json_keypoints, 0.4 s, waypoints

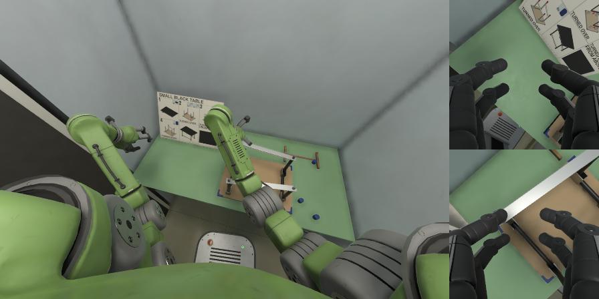R 551 -21 259, 33 -38 -86, -75 -67 0, 40, tips 19 -28 147, 18 28 147, -18 28 147, -18 -28 147. L 468 427 300, 50 5 -87, 59 -75 30, 42, tips 19 29 147, 18 -29 147, -18 -28 147, -18 29 147. Base. Camera 115 10 831, 55 7 -83, 12 -99 0
{"right": {"points": [510.5, 24.0, 362.3, 572.8, -1.2, 258.5, 528.5, -40.9, 258.6], "thumb": [18.6, -27.9, 146.8], "index": [18.4, 27.6, 146.7], "middle": [-18.4, 27.8, 146.7], "ring": [-18.4, -28.1, 146.6]}, "left": {"points": [408.4, 421.6, 403.8, 486.0, 403.9, 308.9, 450.0, 450.3, 290.7], "thumb": [18.5, 28.7, 146.7], "index": [18.4, -28.8, 146.7], "middle": [-18.4, -28.3, 146.9], "ring": [-18.4, 28.7, 146.8]}, "base": [0.0, 0.0, 0.000]}

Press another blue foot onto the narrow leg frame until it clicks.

{"right": {"points": [505.2, 24.7, 364.7, 568.0, -0.5, 261.3, 523.9, -40.0, 261.1], "thumb": [18.6, -27.7, 146.8], "index": [18.4, 27.9, 146.7], "middle": [-18.4, 27.9, 146.5], "ring": [-18.4, -28.5, 146.9]}, "left": {"points": [403.3, 422.3, 405.1, 481.7, 404.3, 310.8, 445.4, 451.2, 292.2], "thumb": [18.5, 28.9, 147.0], "index": [18.4, -29.4, 147.0], "middle": [-18.4, -28.7, 146.9], "ring": [-18.4, 29.2, 146.9]}, "base": [-106.3, -4.8, -0.002]}
